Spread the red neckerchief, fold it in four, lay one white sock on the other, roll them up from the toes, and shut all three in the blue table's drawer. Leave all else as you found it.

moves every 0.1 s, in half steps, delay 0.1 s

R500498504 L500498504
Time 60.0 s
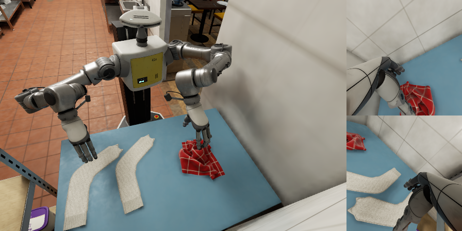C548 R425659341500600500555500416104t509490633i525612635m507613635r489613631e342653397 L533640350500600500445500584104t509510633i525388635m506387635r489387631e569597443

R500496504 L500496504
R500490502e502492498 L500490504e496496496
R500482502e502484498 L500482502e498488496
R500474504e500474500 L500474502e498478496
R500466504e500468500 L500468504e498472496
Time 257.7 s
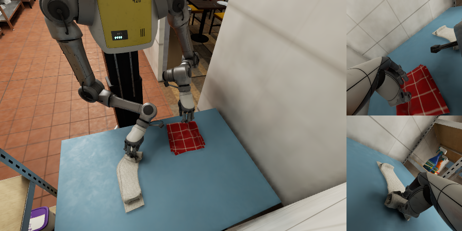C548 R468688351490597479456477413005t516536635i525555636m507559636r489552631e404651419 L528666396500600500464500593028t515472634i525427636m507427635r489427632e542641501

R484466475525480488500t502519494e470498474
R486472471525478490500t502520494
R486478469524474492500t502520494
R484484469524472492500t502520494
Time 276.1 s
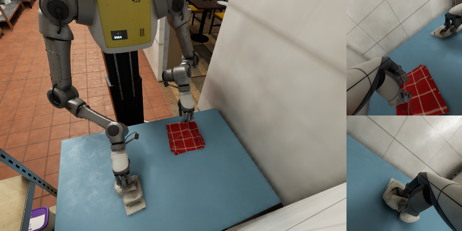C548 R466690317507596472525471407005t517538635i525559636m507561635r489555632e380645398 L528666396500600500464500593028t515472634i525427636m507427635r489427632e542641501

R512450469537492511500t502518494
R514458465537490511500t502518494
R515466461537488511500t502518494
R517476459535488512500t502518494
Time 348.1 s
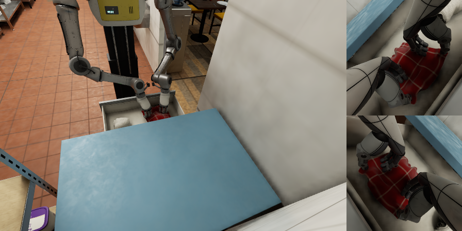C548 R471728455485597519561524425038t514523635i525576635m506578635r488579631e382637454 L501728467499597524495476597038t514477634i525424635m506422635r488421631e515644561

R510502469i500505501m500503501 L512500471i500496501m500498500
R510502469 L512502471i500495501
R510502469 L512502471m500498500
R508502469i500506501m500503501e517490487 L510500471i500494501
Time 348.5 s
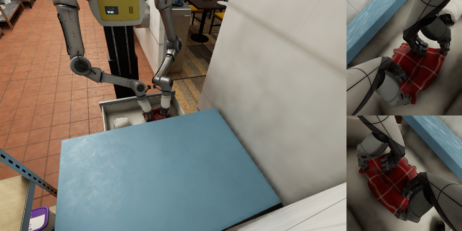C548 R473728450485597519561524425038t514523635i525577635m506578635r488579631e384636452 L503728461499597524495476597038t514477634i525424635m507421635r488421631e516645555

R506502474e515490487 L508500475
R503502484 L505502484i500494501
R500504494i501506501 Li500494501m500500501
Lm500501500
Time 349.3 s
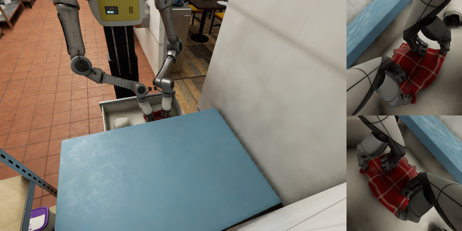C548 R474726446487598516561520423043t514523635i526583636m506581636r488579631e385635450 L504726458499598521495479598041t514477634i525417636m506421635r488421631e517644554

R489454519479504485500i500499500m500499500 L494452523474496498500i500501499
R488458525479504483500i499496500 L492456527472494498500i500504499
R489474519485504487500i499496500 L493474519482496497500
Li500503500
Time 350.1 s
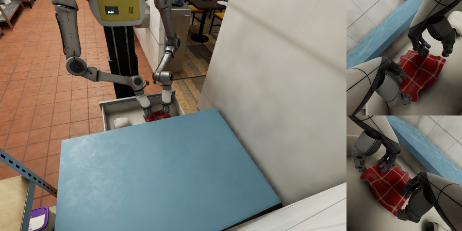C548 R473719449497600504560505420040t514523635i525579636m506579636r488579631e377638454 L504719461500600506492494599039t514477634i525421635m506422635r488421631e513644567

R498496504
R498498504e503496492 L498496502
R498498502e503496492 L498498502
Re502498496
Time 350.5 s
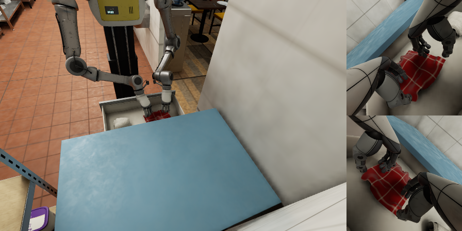C548 R473719449497600504560505420040t514523635i525579636m506579636r488579631e377637453 L503719461500600506492494600039t514477634i525421635m506422635r488421631e513644567

hold
hold
R498514506494500496500 L496514504492500501500
R497530508489500491500 L493530509484500499500
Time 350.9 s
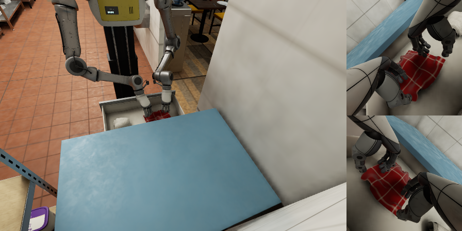C548 R473721450498600502560502420040t514523635i525579636m506579636r488579631e377638454 L503721461500600503492497600039t514477634i525421635m506422635r488421631e512644568

R497538512485500489500 L491538513482500499500
R497536512485500489500 L489536513482500499500
R499532510487500489500 L491532511484498499500
R496528506491500491500 L493526509486498499500
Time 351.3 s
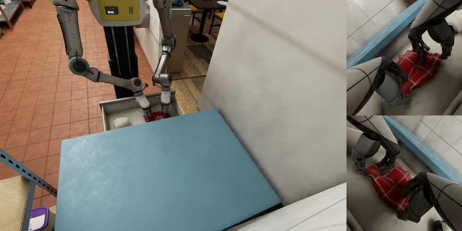C548 R473728451506600492559490420040t514523635i525579636m506579636r488579631e377642461 L502728463500600491491509599039t514477634i525422635m506422635r488421631e502645572

R498514504494500494500 L494516506492500499500
R498504504
hold
Rt500499500 Lt500501501
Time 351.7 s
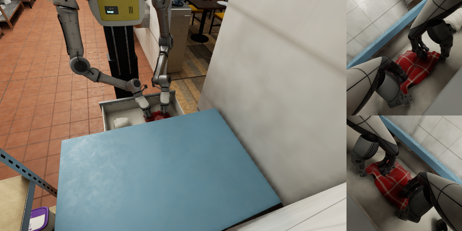C548 R473729452507599490560488421039t514524634i525579636m506579636r488579631e377642463 L501729463501599489492511599039t514476634i525422635m506422635r488421631e499646573

Rt500502500i500497500m500497500r500498500 Lt500500501i500502500m500501500r500501500
R500502498t501505500i500494500m500494500r500495500 L500500500498500500500t500497500i500505500m500504500r500505500
R500500498498500498500i500494500 L502500498496500500500t501496500i500505500
R500500496496500496500t501505500i500494500m500494500r500495500 Lt501495500i500505500m500504500r500504500
R498500496496500496500t501504500i500494500m500494500r500495500 L502500498496500498500i500505500m500504500r500504500
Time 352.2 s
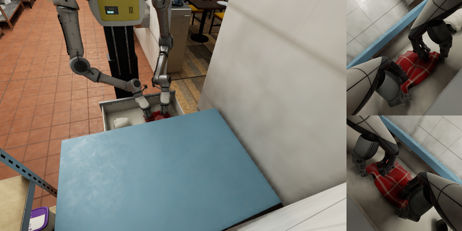C548 R473729451508599489560487421029t515528634i525572636m506572636r488574631e377642463 L502729463501599487492513599031t515474634i525427635m506426635r488426631e499646573

R498500494494500496500t501504500i500494500m500494500r500495500 L502500498494500498500t501496500i500505500m500504500r500504500
R498502496494500494500t501504500i500494500m500494500r500495500 L502500498492500499500t501496500i500505500m500504500r500504500
R500502496494500494500t501504500i500494499m500494499r500495500 L502502498492498501500t501496500i500506500m500504500r500504500
R498502496494500494500t501504500i500494499m500494499r500495500 L502502498492498501500t501496500i500506500m500504500r500504500
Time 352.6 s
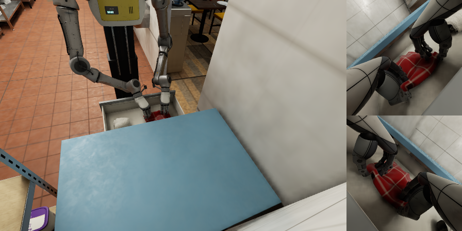C548 R473729450511598485559481421015t516533634i525564635m506564635r488567631e376643464 L502729462501598482491518598020t515469634i525434636m506431635r488431631e496646573

R500502494492500495500t501504500i500494500m500494500r500495500e504500500 L502502496492500499500t501496500i500506500m500505500r500504500
R498502496489500493500t501504500m500495500r500495500 L504502496490500499500t501496500i500506500m500505500r500504500
R500502496485500489500t501504500i500495500m500495500r500495500 L504502498488500499500t501496500i500506499m500505500r500504500
R498502498485500487500t501504501i500494500m500494500r500495500 L502502500484500499500t501497500i499507499m500505500r500505500
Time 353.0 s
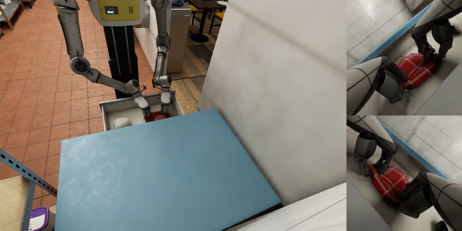C548 R474729449516596479558473423005t516537634i525559636m506558635r488561631e376643464 L503729461501597476492524597011t516465634i525440636m506436635r488436631e492647573

R498502496485500489500t501504501i500494500m500495500r500495500 L502502500480500497500t501496500i499506499m500505500r500505500
R496502496487500491500t501504501i500494499m500495500r500495500 L502504500478500498500i500505500m500505500r500505500
R496504496492500495500t501506500r500495500 L502504500484500497500t501496500i500505499m500505500r500505500
Rt501508498i498494498m500495498r500495500 L502504500492498499500i500506499m500506500r500505500
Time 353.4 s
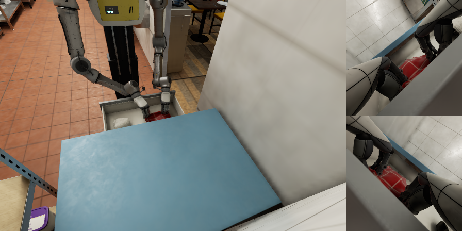C548 R474728448522593471556463426000t517540636i526555636m507556638r488555631e377643466 L503728460503593464492536593003t517462634i526444636m507441636r488442631e484647573

R498506498498502500500t502515495i497490496m499492496 Lt500501500m500507499r500505500
Rt502520492i496487495m499490495 Lm500508499r500505500
Rt502520493 L500506500498500498500t501493498i498505498m500504497r500504500
Rt502520493 L500506502t501487497i497507497m499504497
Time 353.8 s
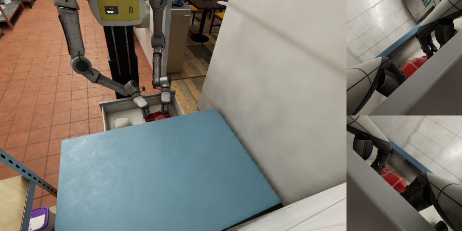C548 R474728448522593470556463426000t517540635i525554636m507556637r488552631e377644466 L503728460503593463492537593002t516463634i526445636m507444637r488448631e483647573

Rt502521493 Lt502482495i496510496m499505496
Rt502521493 Lt502483495
Rt502521493 Lt502484495
R498500498500500502500t502520493 L500498500498500500500t502484495
R498478496508500505500t502520493 L500476498506500502500t502484495
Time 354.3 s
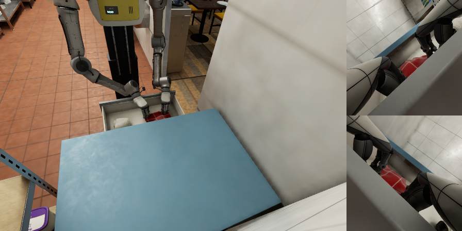C548 R474728448522593471556463426000t517540635i525554636m507556637r488552631e377644466 L503728460503593464492536593001t517461634i525444636m507443636r488448632e484647573

R500454498515500511500t502521493e478488471 L502452496516500501500t502484495
R502436500519500515500t502521493e477484463 L500436496522500500500t502484495
R502440502517500515500t502521493e486484469 L498438498522500502500t502484495i498512496m499507497e599482509
R500462502t502521492 L496462502514500503500t502484494e568486501
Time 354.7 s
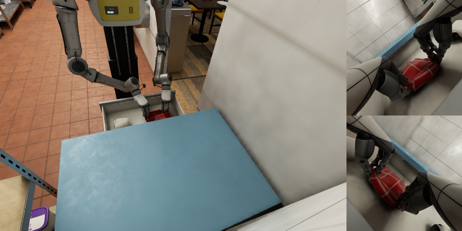C548 R474718448514597482558478422000t517540636i525554636m507556638r488552631e372641460 L503718460502597477492523597001t517460634i525444636m506443636r488449631e499645577

R498486500t502521492 L498484502t502483494m500508496e530494498
R498496502500500500500t502521492 Lt502483494m500508496e506500500
Rt502521493 Lt502482494
Rt502521493 Lt502482494
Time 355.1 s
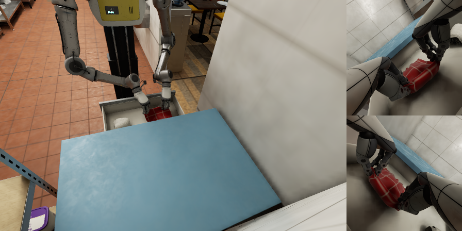C548 R474716449512598483559479422000t517540635i525554636m507556638r488552631e372641459 L503716460501598479492521597001t517461635i525446636m507443636r488449631e503644577

R500500500t502521493 Lt502482494
Rt502521492 Lt502482494
Rt502521492 L500500500t502482494
Rt502521492 L500502498t502482494
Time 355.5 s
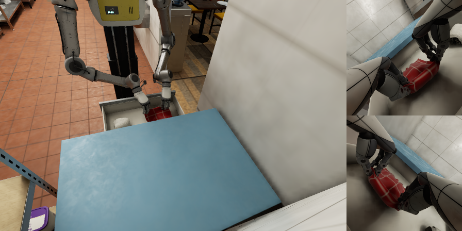C548 R474716448512598483559479422000t517540635i525554636m507556637r488552631e372641459 L503716460501598479492521597001t517461635i525446636m507443636r488449631e503644577

Rt502521493 Lt502482494
Rt502521493 Lt502482494
Rt502521493 Lt502482494
Rt502521493 Lt502482494
R500482496t502521492 L502480496t502482494
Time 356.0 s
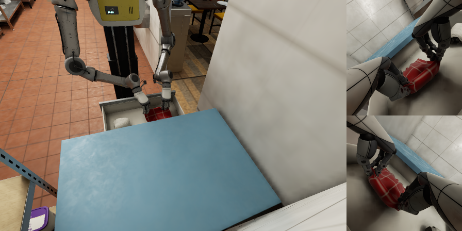C548 R474716448512598483559479422000t517539635i525553635m507556637r488552631e372641459 L503716460501598479492521597001t517461635i525446636m507443636r488449631e503644577

R503454486498500498500t502521492 L505452488496500498500t502482494
R506430477496500496500t502521493e490484471 L509428479494500498500t502482494
R508418475496502496500t502521493e492482466 L508418473494500498500t502482494
R510416471494502496500t502521493e496480466 L510416471494502500500t502482494
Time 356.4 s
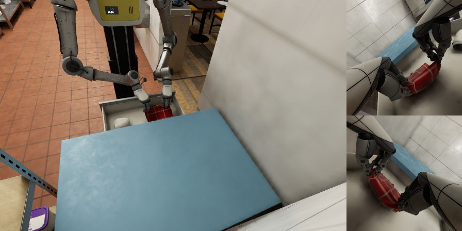C548 R476702444514597481558476422000t517539635i525553635m507555637r488552631e370638454 L505702455502597475492525597001t517461635i525446636m507443636r488449631e509642577

R512416469494500496500t502521493e498480468 L510416469494502500500t502482494
R512426465494500496500t502521493e500480468 L512424467494500500500t502482494
R511438463494500496500t502521493e502482472 L513436463492500499500t502482494
R513450461494500494500t502521492e506484474 L513450459492502499500t502482494
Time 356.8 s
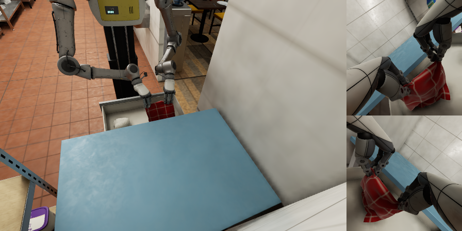C548 R478689437517596477557472423000t517539635i525553635m507556637r488552631e370634448 L508689448502596471493529595001t517461635i525446636m507443636r488449631e516641573

R513456457494502494500t502521492e508484475 L515456457492502499500t502482494
R515460455492502495500t502521492e508484475 L517460455492500499500t502482494
R517462453492502495500t502521493e510482475 L517462453490500499500t502482494
R515466457494500494500t503521493 L515466457490500499500t502482494
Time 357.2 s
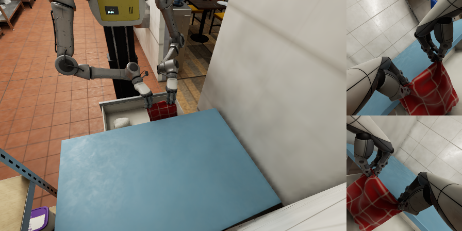C548 R482679426520594472555465424000t517539635i525553635m507555637r488552631e372631443 L512680437502594465494535593001t517461635i525446636m507443636r488449631e521641566

R512472465496500496500t503521493 L514470465492500501500t502482494
R506480477496500496500t503521493 L508480477t502482494
Rt503521493 Lt502482494
Rt503521493 L498496500t502482494
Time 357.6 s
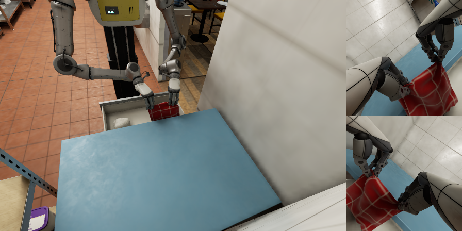C548 R484676422522593470554463425000t517539635i525553635m507556638r488552631e372629441 L514677433502593463493537593001t517461635i525446636m507443636r488449631e523641562

Rt502521493 Lt502482494
Rt502521493 Lt502482494
Rt502521492 Lt502482494
Rt502521492 Lt502482494
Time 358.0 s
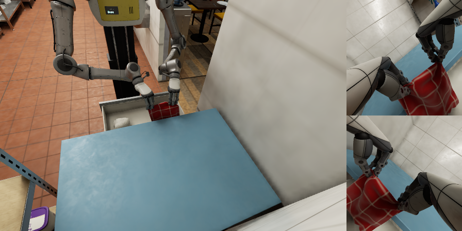C548 R484676422522593470554463425000t517539635i525553635m507556638r488552631e372629441 L514676433502593463493537592001t517461635i525446636m507443636r488449631e523641562

R500500498t502521493 Lt502482494
Rt502521493 Lt502482494
Rt502521493 Lt502482494
Rt503521493 Lt502482494
Rt503521493 Lt502482494
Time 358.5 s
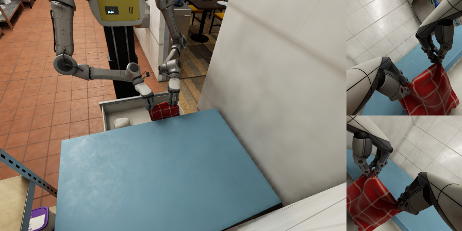C548 R484677422522593470554463425000t517539635i525553635m507556638r488552631e372629441 L514676433502593463493537592001t517461635i525446636m507443636r488449631e523641562

Rt502521493 Lt502482494
Rt502521493 Lt502482494
Rt502521492 Lt502482494
Rt502521492 Lt502482494
R492500495498500500500t502521493 L494500494498500498500t502482494
R483504483496500498500t502521493 L485504483496500498500t502482494
R476508474496500496500t502521493 L476506472494500498500t502482494
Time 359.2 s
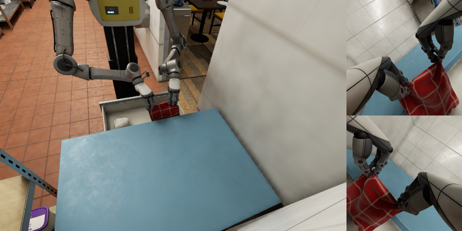C548 R483677421522593469554462425000t517539635i525553635m507556638r488552631e371629440 L513677432503592462494538592001t517461635i525446636m507443636r488449631e521642561

R472508468496500496500t503521493e475490490 L472508468494500500500t502482494
R472508466496500496500t502521493e475488488 L474508468494500500500t502482494
R474510468494500496500t502521493e475490492 L476508468494500498500t502482494
R480514471496500496500t502521493 L480510471494500498500t502482494
